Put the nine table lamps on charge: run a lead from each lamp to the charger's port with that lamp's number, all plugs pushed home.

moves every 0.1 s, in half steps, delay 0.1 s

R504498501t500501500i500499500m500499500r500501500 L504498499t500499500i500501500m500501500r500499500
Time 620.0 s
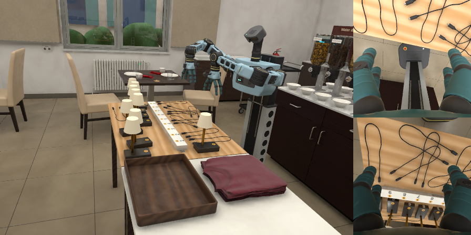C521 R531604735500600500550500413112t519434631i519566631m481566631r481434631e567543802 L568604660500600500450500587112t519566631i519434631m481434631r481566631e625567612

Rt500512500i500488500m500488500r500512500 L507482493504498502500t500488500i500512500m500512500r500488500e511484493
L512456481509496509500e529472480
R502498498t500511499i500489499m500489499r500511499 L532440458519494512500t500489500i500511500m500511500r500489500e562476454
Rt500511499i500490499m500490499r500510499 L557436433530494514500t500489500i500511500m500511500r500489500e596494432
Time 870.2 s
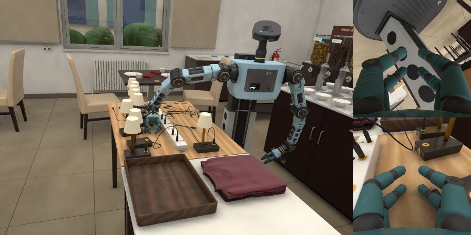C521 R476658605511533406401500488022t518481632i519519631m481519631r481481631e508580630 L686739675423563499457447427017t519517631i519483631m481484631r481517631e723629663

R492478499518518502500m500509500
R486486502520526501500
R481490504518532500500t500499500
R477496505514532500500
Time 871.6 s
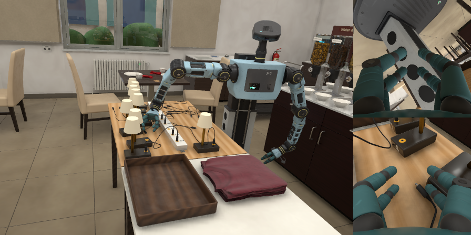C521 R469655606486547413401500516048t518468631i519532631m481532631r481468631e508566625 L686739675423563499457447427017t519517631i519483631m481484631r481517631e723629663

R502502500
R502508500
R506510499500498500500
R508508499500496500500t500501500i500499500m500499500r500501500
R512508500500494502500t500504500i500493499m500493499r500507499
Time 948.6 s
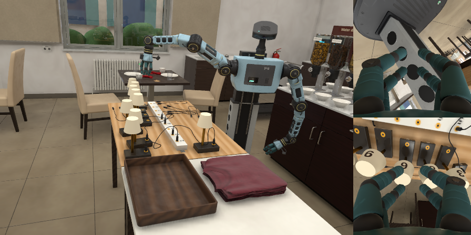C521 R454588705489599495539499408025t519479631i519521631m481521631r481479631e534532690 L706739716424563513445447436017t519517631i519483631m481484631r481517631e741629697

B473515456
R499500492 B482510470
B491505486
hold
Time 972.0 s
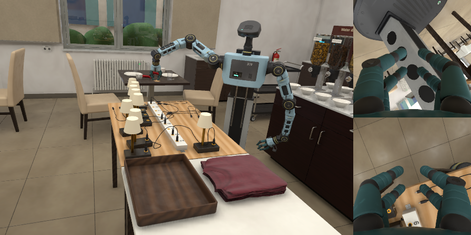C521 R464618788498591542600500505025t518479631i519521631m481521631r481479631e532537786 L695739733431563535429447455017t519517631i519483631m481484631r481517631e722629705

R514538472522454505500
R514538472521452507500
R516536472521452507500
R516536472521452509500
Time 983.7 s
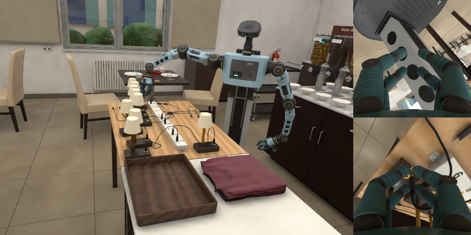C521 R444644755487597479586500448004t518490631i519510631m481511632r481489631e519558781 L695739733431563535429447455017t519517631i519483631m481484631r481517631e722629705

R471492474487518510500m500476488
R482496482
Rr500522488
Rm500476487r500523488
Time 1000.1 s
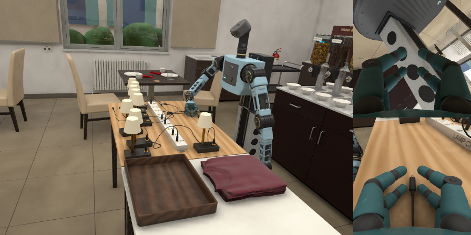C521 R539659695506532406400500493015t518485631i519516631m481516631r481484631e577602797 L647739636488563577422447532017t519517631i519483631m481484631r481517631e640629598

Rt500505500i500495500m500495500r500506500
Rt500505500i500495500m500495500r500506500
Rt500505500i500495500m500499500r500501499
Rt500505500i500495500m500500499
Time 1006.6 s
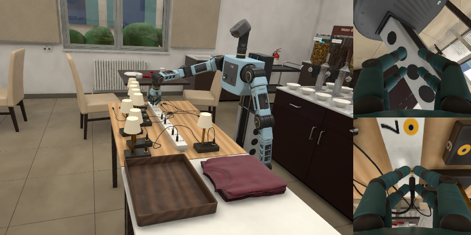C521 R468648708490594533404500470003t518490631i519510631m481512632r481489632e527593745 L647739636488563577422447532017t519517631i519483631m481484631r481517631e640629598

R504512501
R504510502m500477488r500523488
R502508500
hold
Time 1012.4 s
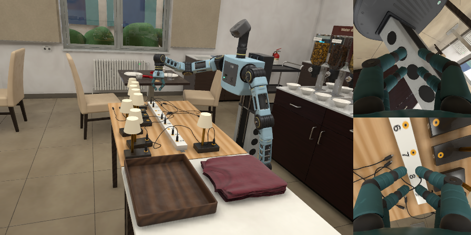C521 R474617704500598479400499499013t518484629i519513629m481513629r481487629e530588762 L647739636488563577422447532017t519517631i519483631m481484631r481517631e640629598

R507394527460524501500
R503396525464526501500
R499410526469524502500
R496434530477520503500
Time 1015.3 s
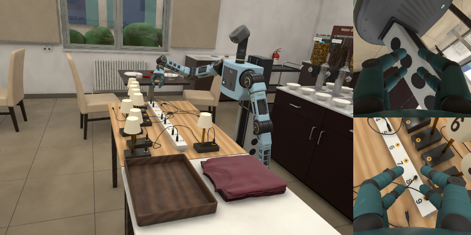C521 R471620725491571430401501513026t518479631i519521631m481521631r481479631e548604785 L647748636488563576422447532017t519517631i519483631m481484631r481517631e640638598

R520602608463486505500
R525604602459486503500
R531600587459486503500
R535594569462486501500
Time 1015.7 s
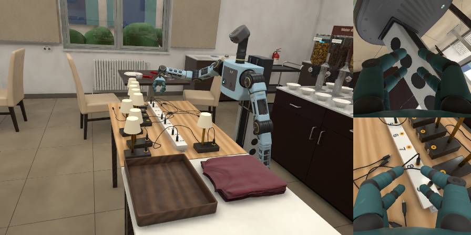C521 R474636742496555416400500505026t518479631i519521631m481521631r481479631e554610787 L647748636488563576422447532017t519517631i519483631m481484631r481517631e640638598

R536582547467488502500
R533568526474492501500
R525544511482494500500
R516522502
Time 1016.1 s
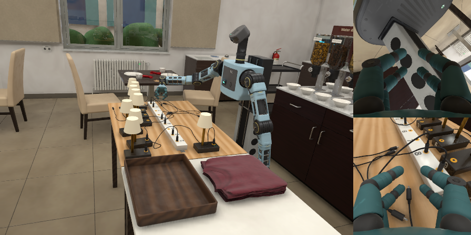C521 R480649750500538408400500500026t518479631i519521631m481521631r481479631e553614783 L647748636488563576422447532017t519517631i519483631m481484631r481517631e640638598

hold
hold
hold
hold
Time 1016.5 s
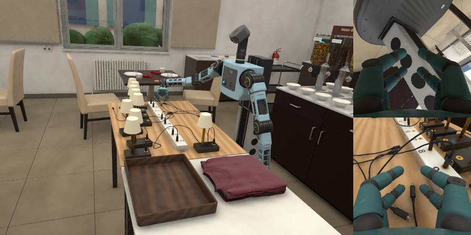C521 R481651750501536407400500499026t518479631i519521631m481521631r481479631e552614782 L647748636488563577422447532017t519517631i519483631m481484631r481517631e640638598

hold
hold
hold
R500498498
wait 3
R502514498508506501500
R502530496514510500500
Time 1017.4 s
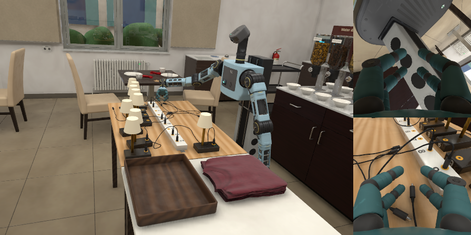C521 R481651750501536407400500499026t518479631i519521631m481521631r481479631e553614782 L647748636488563577422447532017t519517631i519483631m481484631r481517631e640638598

R504540497514510500500
R504540499
R502534498
R500524498502502500500
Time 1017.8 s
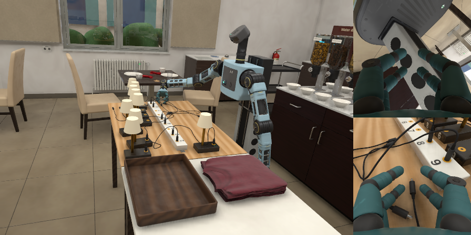C521 R481657749497542409400500503026t518479631i519521631m481521631r481479631e555616783 L647748636488563577422447532017t519517631i519483631m481484631r481517631e640638598

R502514498
R502506500
hold
Rt500505500i500496500m500496500r500504500
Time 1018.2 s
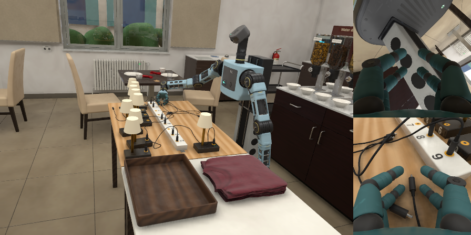C521 R481659749496542409400500504026t518479631i519521631m481521631r481479631e555617782 L647748636488563577422447532017t519517631i519483631m481484631r481517631e640638598

hold
Rt500505500i500496500r500504500
Rt500505500i500496500m500495500r500505500
Rt500505500i500496500r500505500
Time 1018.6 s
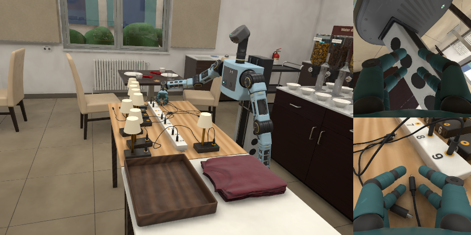C521 R481659749496542410400500504017t518484631i519517631m481518631r481481631e555617782 L647748636488563577422447532017t519517631i519483631m481484631r481517631e640638598

Rt500505500i500496500m500495500r500505500
Rt500505500i500496500m500495500r500506500
Rt500505500i500496500m500495500r500506500
Rt500505500i500496500m500495500r500506499
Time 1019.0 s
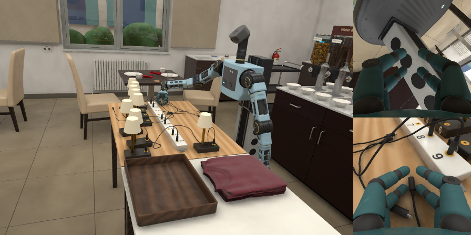C521 R481659749496542410400500504006t518491631i519513631m481513631r481485632e555616782 L647748636488563577422447532017t519517631i519483631m481484631r481517631e640638598

Rt500504500i500496500m500500499r500502499
R500500500t500497500i500499500m500498500r500505499
R500490500m500497500r500506499
R500476500r500507499
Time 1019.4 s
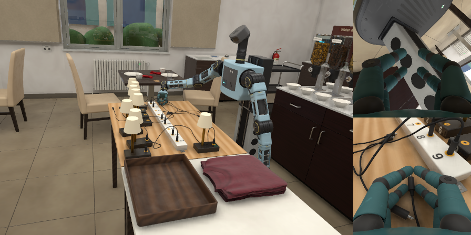C521 R481659749496543410400500504001t518493631i519510631m481512631r481486632e555616782 L647748636488563577422447532017t519517631i519483631m481484631r481517631e640638598

R500456498m500496499r500507498
R502444498
R504454499m500495498r500507497
Rm500494498
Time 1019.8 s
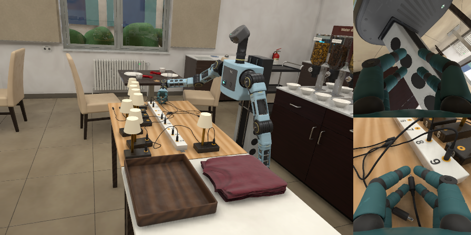C521 R481654749496543410400500504003t518490631i519510631m481513632r481487632e556615784 L647748636488563577422447532017t519517631i519483631m481484631r481517631e640638598

Rm500493497r500508497
hold
Rm500492497r500508497
Rm500492497
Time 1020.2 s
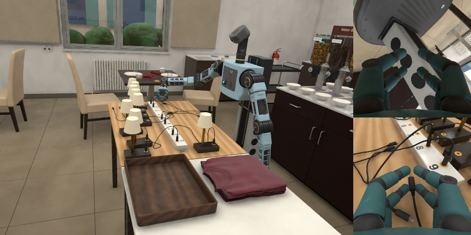C521 R481651749496543410400500504003t518490631i519510631m481513632r481488632e557615785 L647748636488563577422447532017t519517631i519483631m481484631r481517631e640638598

R502494498500498500500r500509497
R504478497506492501500m500491496r500509496
R507456491512486502500e492474515
R512434481520478501500m500490496r500510496
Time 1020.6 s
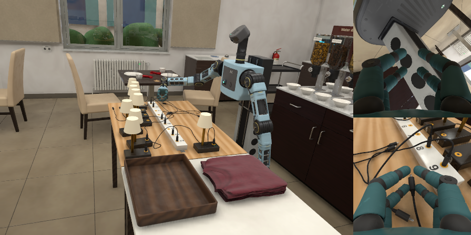C521 R481649749498544410400500502003t518490631i519510631m481512632r481488632e556613786 L647748636488563577422447532017t519517631i519483631m481484631r481517631e640638598

R518422472526472501500
R523418463532468504500m500490496
R526422453533466506500m500489496r500511495
R526432443535466507500
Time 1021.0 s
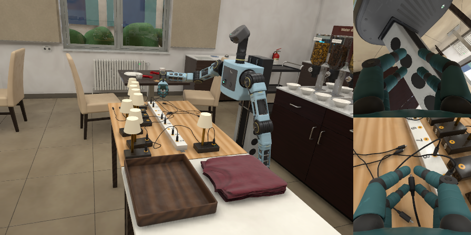C521 R483640745509554416401500489004t518490631i519510631m481512632r481488632e555609788 L647748636488563577422447532017t519517631i519483631m481484631r481517631e640638598

R522444436537468509500m500488496r500512495
R517456428537468511500
R514466423537470513500
R509476416536472517500m500487495r500512495
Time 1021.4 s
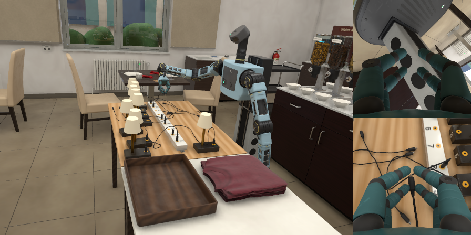C521 R487630735521572434405499469004t518490631i519510631m481512632r481488631e548604785 L647748636488563577422447532017t519517631i519483631m481484631r481517631e640638597

R503484414538472519500r500513495
R499490413538474521500e448488447
R495494413537474523500m500486494e448478447
R491498416537476525500r500514494e451478443
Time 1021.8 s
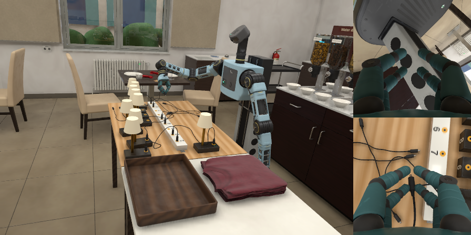C521 R487628722522586454411499455004t518490631i519510631m481512632r481488632e540603777 L647748636488563577422447532017t519517631i519483631m481484631r481517631e640638597

R488502418537478525500m500486494e454480438
R486504422535478527500r500515494e456478438
R484506423535480529500m500485494e460474438
R481506431534480531500e463472441
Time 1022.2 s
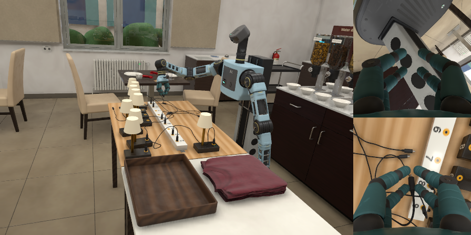C521 R485629709515596475417498444004t518490631i519510631m481512632r481488632e533599767 L647748636488563577422447532017t519517631i519483631m481484631r481517631e640638598

R480508437534480533500m500485493r500516493e470480440
R479508445532480534500m500485493e475484444
R478510451532480534500
R479510459530480536500m500484493r500517492
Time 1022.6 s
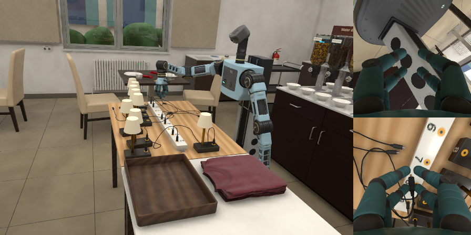C521 R481631700500600494425496434004t518490631i519510631m481511632r481488632e528596758 L647748636488563577422447532017t519517631i519483631m481484631r481517631e640638598

R480514467528480536500
R481520473525478538500
R484528480523476537500r500518492
R488536484522476535500m500484492
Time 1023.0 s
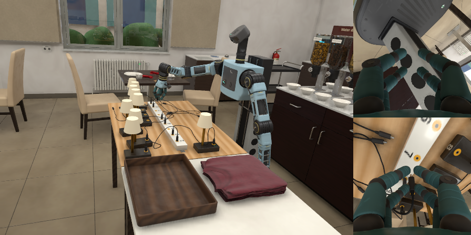C521 R477633695480598509434493425004t518490631i519510631m481511632r481488632e527596753 L647748636488563577422447532017t519517631i519483631m481484631r481517631e640638598

R494542487516476530500
R498546488513478526500m500483492r500519491
R501544490508482519500
R503530494504488513500
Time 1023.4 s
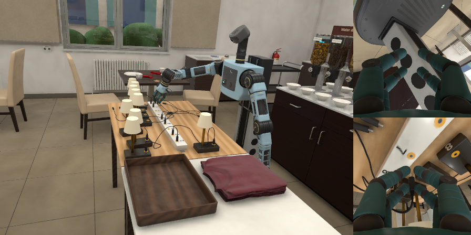C521 R475639693465592514444491418004t518490631i519510631m481511631r481488632e527597753 L647748636488563577422447532017t519517631i519483631m481484631r481517631e640638598

R502516496r500520490
hold
Rm500482492
Rr500521490
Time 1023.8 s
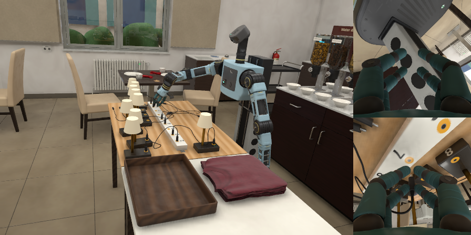C521 R475643691459590514449490415004t518490631i519510631m481511631r481488632e528599754 L647748636488563577422447532017t519517631i519483631m481484631r481517631e640638598

hold
hold
Rr500521489
R502498502m500481491
R501498504r500522489
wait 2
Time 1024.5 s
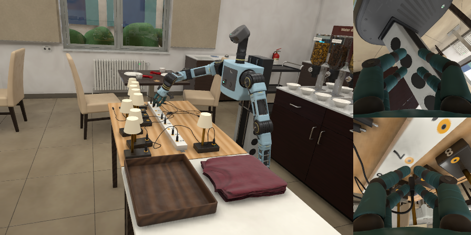C521 R475643692459590514449490415004t518490631i519510631m481511631r481489631e528599754 L647748636488563577422447532017t519517631i519483631m481484631r481517631e640638598

Rm500480491
Rr500523488
Rm500480490
hold
R508510497504500501500m500479490
R520528488510500501500
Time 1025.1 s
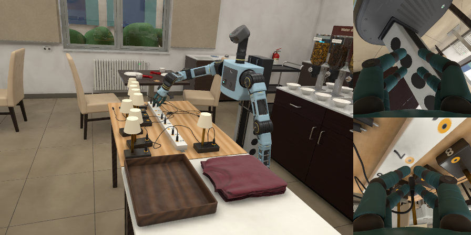C521 R475643692459590514449490415004t518490631i519510631m481511631r481489631e528599754 L647748636488563577422447532017t519517631i519483631m481484631r481517631e640638598

R524538487512500502500r500524488
R520534488
R511524495r500524487
R506518499m500478489
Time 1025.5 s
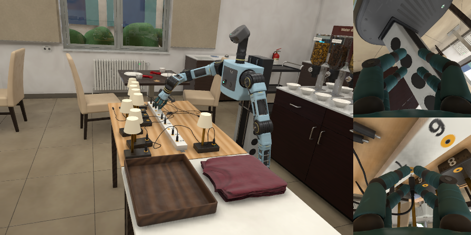C521 R478649690458589519449495414004t518490631i519510631m481511632r481489631e528601751 L647748636488563577422447532017t519517631i519483631m481484631r481517631e640638598

R504514501
R502512500
R502508500r500525487
Rm500477489
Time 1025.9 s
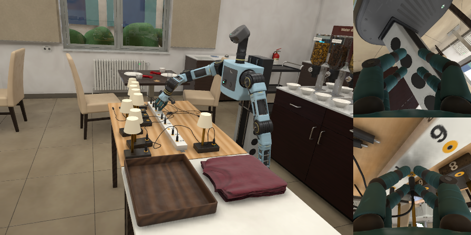C521 R478651690458589519449495414004t518490631i519510631m481511631r481489631e528602751 L647748636488563577422447532017t519517631i519483631m481484631r481517631e640638598

hold
Rm500477488r500525486
R500502502
hold
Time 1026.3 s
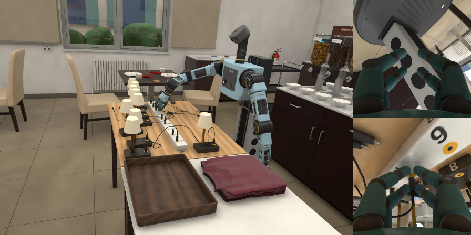C521 R478651690458589519449495414004t518490631i519510631m481511631r481489631e528602751 L647748636488563577422447532017t519517631i519483631m481484631r481517631e640638598

Rm500476488
R500502502497500496500r500526486
R499502504493500489500
R499502504490498483500
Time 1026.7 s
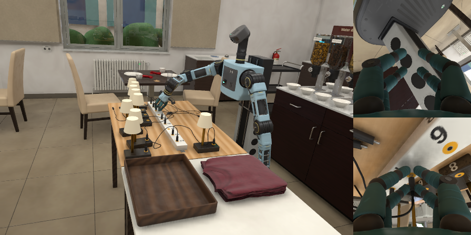C521 R478651690460590518449494414004t518490631i519510631m481511631r481489631e528602751 L647748636488563577422447532017t519517631i519483631m481484631r481517631e640638598

R498500504488498480500m500475487
R499500504486498480500
R499500504488498482500r500526485
R499502504
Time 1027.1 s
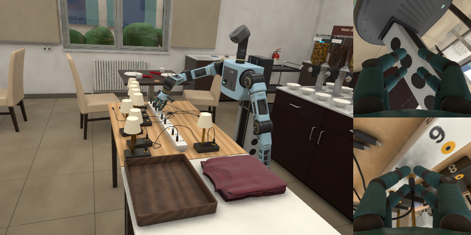C521 R478651690469594512449494414004t518490631i519510631m481511631r481489631e528602752 L647748636488563577422447532017t519517631i519483631m481484631r481517631e640638598

R500506502498500498500
R500512502502500502500r500526485
R500516502m500474486
R500518502502500502500
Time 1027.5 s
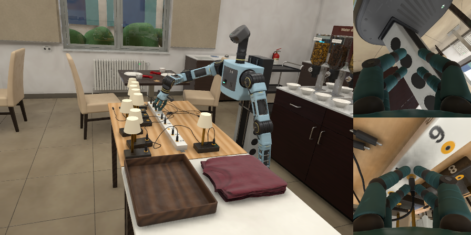C521 R478651690469594512449494414004t518490631i519510631m481511631r481490631e528602752 L647748636488563577422447532017t519517631i519483631m481484631r481517631e640638598

R500520502r500526486
R500520502
R499520504r500526486
Rr500520488
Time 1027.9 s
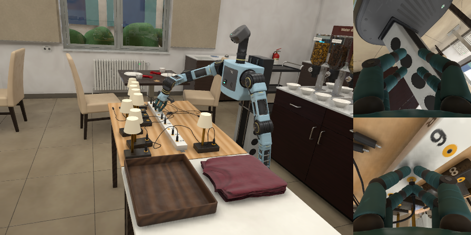C521 R478652690468594513449494414003t518491631i519510631m481506629r481495629e529603752 L647748636488563577422447532017t519517631i519483631m481484631r481517631e640638598

Rm500481488r500519489
R496512503t501499501m500487493r500512493
R496506503t502498501m500501500r500498500
R496500503m500505501r500494502
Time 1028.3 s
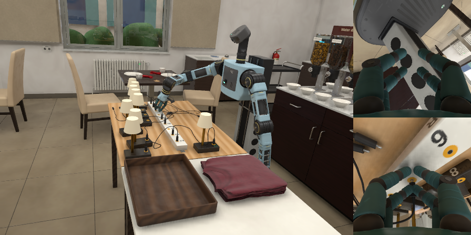C521 R478653690468594513449494414002t518491630i519510631m481506629r481495629e529603752 L647748636488563577422447532017t519517631i519483631m481484631r481517631e640638598

R498494502m500506501r500493502
R500492502t501497501m500505502
hold
Rm500501501r500499501
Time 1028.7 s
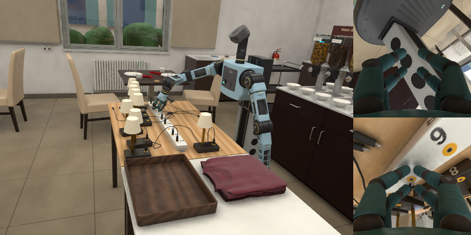C521 R478652690469594512449495414005t519489631i519510631m481512631r481488631e529602752 L646748636488563577422447532017t519517631i519483631m481484631r481517631e640638598

Rt499501500m500499500
Rr500501500
hold
Rm500499500
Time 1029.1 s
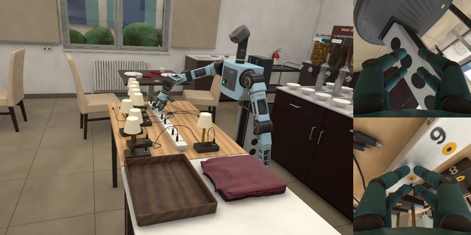C521 R478652690469594512449494414004t518490631i519510631m481512631r481488631e529602752 L647748636488563577422447532017t519517631i519483631m481484631r481517631e640638598

Rr500501500
Rm500499500r500501500
Rr500501500
hold
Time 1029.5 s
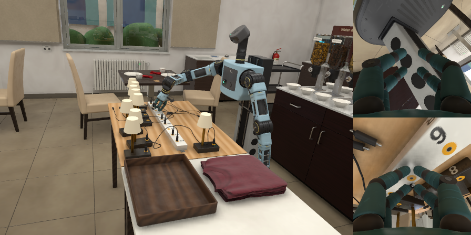C521 R478652690469594512449494414004t518490631i519510631m481511631r481489631e529602752 L647748636488563577422447532017t519517631i519483631m481484631r481517631e640638598

hold
hold
hold
R502484500
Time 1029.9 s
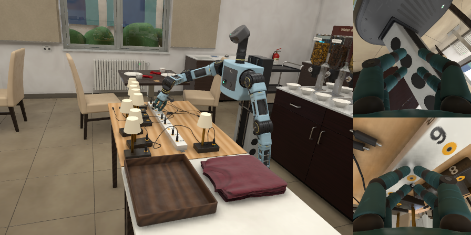C521 R478652690469594512449494414004t518490631i519510631m481510631r481490631e529602752 L647748636488563577422447532017t519517631i519483631m481484631r481517631e640638598

R500470502
R495460505
R489460509
R487464510
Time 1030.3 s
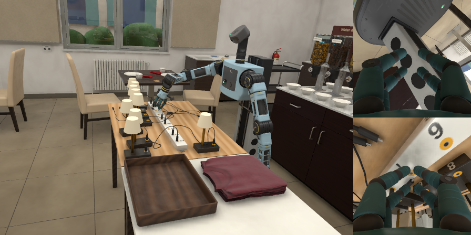C521 R477647690469594512449494414004t518490631i519510631m481510631r481490631e528601752 L647748636488563577422447532017t519517631i519483631m481484631r481517631e640638598

R487470510e494480503
R491478509
hold
hold
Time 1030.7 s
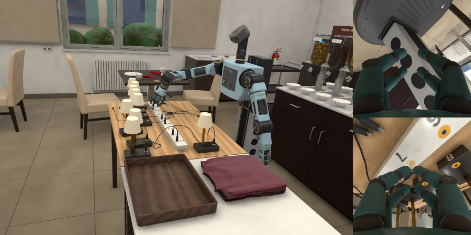C521 R475643692469594512449494414004t518490631i519510631m481510631r481490631e527598753 L647748636488563577422447532017t519517631i519483631m481484631r481517631e640638598

hold
hold
Rt500494500i500506500m500506500r500494500
Rt500489500i500511500m500511500r500489500
hold
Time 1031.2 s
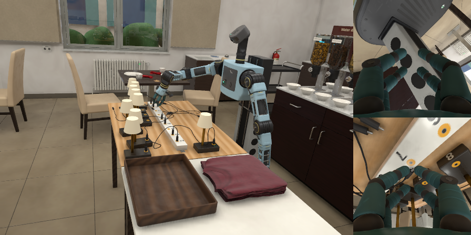C521 R475643692469594512449494414014t518484631i519514631m481515631r481485631e527598753 L647748636488563577422447532017t519517631i519483631m481484631r481517631e640638598

Rm500506500r500494500
hold
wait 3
R501490490500494498500
R503482480499488492500
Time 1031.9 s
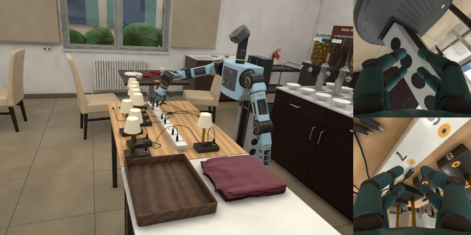C521 R475643692469594512449494414026t518479631i519521631m481521631r481479631e527598753 L647748636488563577422447532017t519517631i519483631m481484631r481517631e640638598

R503476476494488483500
R502476482489492472500
R501478494485502464500
R499480504481508459500
